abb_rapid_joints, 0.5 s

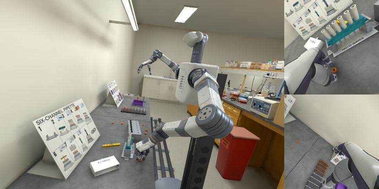R joints 82 103 -51 129 -86 80 -151, 376 -409 462, 0 0 -100, 100 0 0, 96, tips 15 -12 123, 21 106 124, 4 106 125, -13 107 122, -28 104 102. L joints 31 69 -88 122 -4 -55 94, 367 281 20, 0 0 -100, -100 -5 0, 10, tips 15 -29 124, 15 -65 125, 6 -44 74, -10 -40 66, -22 -39 59. Torso joints 806. Base. Camera 434 1026 565, -4 -98 -22, -99 2 12
T_ROB_R: MoveAbsJ [82.2,102.8,-51.0,129.0,-86.2,80.4,-150.9], vmax, fine, tool0;
T_ROB_R: g_MoveTo 96.0;
T_ROB_R: Set_thumb [14.9,-12.0,123.1];
T_ROB_R: Set_index [21.1,105.6,124.2];
T_ROB_R: Set_middle [3.9,106.3,125.3];
T_ROB_R: Set_ring [-12.6,106.7,121.6];
T_ROB_R: Set_little [-28.2,104.4,102.2];
T_ROB_L: MoveAbsJ [31.4,68.9,-87.8,122.0,-4.4,-54.8,94.0], vmax, fine, tool0;
T_ROB_L: g_MoveTo 10.5;
T_ROB_L: Set_thumb [15.1,-28.8,124.2];
T_ROB_L: Set_index [15.1,-64.8,125.4];
T_ROB_L: Set_middle [6.2,-43.7,73.9];
T_ROB_L: Set_ring [-10.2,-40.2,66.3];
T_ROB_L: Set_little [-21.6,-38.7,59.3];
Set_torso [805.7];
Set_base [0.0,0.0,0.0];

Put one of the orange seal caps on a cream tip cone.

T_ROB_L: MoveAbsJ [31.0,68.4,-87.7,121.1,-4.9,-54.4,94.3], vmax, fine, tool0;
T_ROB_L: g_MoveTo 4.2;
T_ROB_L: Set_thumb [15.1,-33.0,123.9];
T_ROB_L: Set_index [16.2,-58.2,125.4];
T_ROB_L: Set_middle [6.0,-43.7,73.4];
T_ROB_L: Set_ring [-10.3,-40.2,66.5];
T_ROB_L: Set_little [-21.3,-38.8,59.1];
